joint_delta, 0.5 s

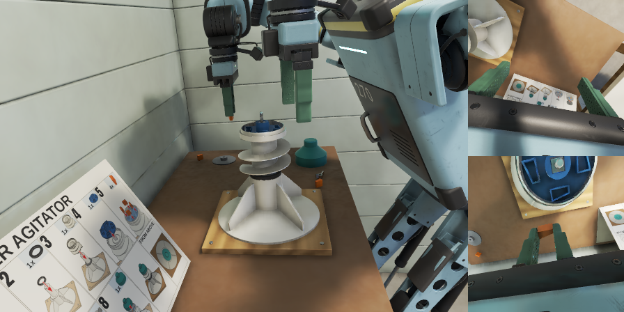R joints 138 24 -103 106 -70 81 -93, 445 -66 303, 0 0 -100, 15 99 0, 23. L joints 11 131 35 131 130 -75 53, 341 265 380, 0 0 -100, 0 100 0, 110. Torso joints 417. Base. Camera 442 800 507, 1 -93 -36, -100 3 -9

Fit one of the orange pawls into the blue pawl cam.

R514445510532516479591477 L501499500500500500500500
